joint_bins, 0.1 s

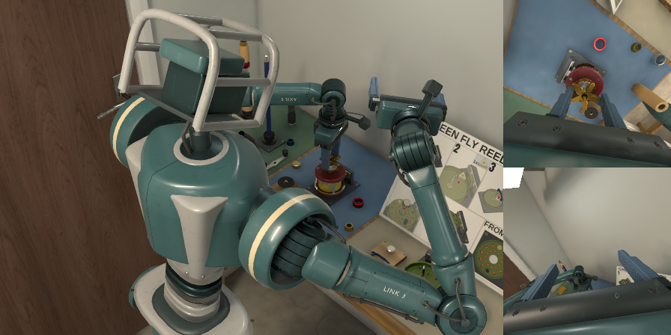R joints 51 48 -3 137 -106 67 31, 410 -155 555, 72 69 -7, 68 -72 -14, 110. L joints 67 27 -73 76 -110 92 -25, 534 152 120, -1 0 -100, -94 -33 1, 49. Torso joints 461. Base. Camera -523 -843 1336, 47 60 -65, 76 -65 -4

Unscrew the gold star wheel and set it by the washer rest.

128 128 128 128 128 128 128 255 126 127 131 128 126 129 163 92 128 128 128 128
